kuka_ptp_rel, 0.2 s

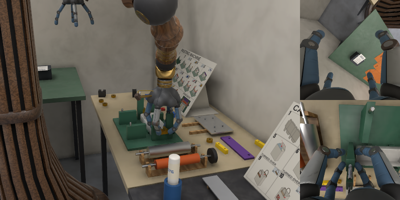R joints 63 74 -134 115 53 -63 22, 454 -295 63, -2 -2 -100, 69 73 -3, 51, tips 0 -34 178, 35 0 179, -1 36 178, -34 0 179. L joints 14 93 100 130 -86 -80 -54, 204 660 383, 0 0 -100, 0 -100 0, 195, tips 0 110 179, 110 0 179, 0 -110 179, -110 0 179. Torso joints 543. Base. Camera 51 -1338 605, 30 89 -35, 95 -31 2

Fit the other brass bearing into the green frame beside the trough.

R: PTP_REL {A1 0.11, A2 0.25, A3 0.22, A4 0.53, A5 0.14, A6 -0.32, A7 0.14}
R: GRIP(53.1)
